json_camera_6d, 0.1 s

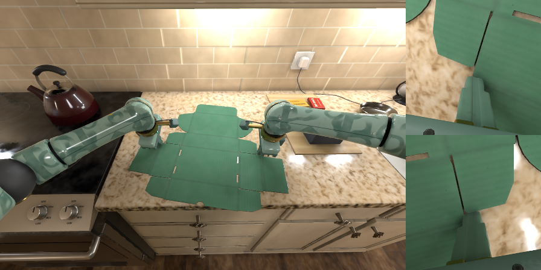R 213 61 635, 3 53 85, 10 -85 52, 0. L -168 27 663, 5 40 92, -10 91 -39, 0. Base. Head 0 46. Camera 511, 0 -70 -72
{"right": {"position": [0.213, 0.061, 0.635], "rotation": [-0.994, -0.074, 0.076, 0.103, -0.846, 0.524], "gripper": 0.000}, "left": {"position": [-0.168, 0.027, 0.663], "rotation": [0.994, 0.076, -0.083, -0.103, 0.913, -0.394], "gripper": 0.000}, "base": [0.000, 0.000, 0.000], "head": [0.001, 0.799]}

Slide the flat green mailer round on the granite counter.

{"right": {"position": [0.206, 0.061, 0.636], "rotation": [-0.999, -0.037, 0.039, 0.052, -0.848, 0.527], "gripper": 0.000}, "left": {"position": [-0.175, 0.044, 0.651], "rotation": [0.998, 0.038, -0.048, -0.054, 0.909, -0.413], "gripper": 0.000}, "base": [0.000, 0.000, 0.000], "head": [0.001, 0.799]}
